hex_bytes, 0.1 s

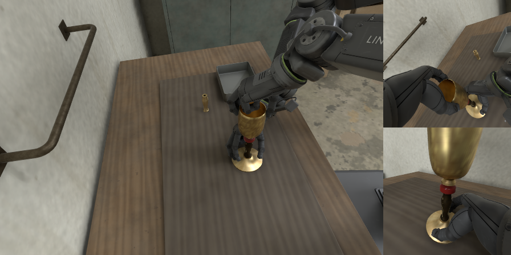R 92 547 382, 0 81 -59, -99 -10 -13, 48, tips 19 9 105, 20 67 105, 8 73 104, -8 35 49, -18 34 44. L 94 383 382, 1 100 0, 95 -1 -30, 50, tips 13 -10 105, 20 -71 105, 5 -73 105, -8 -34 48, -18 -34 44. Camera 1316, -8 74 67, 99 10 0

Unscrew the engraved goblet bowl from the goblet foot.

7FE8048018008008009528008008008008008008008008008008018147FD7F280A8027FB80B7F57FB54894A8067A67E97F482D7F57F48317E87F47EA805800800800
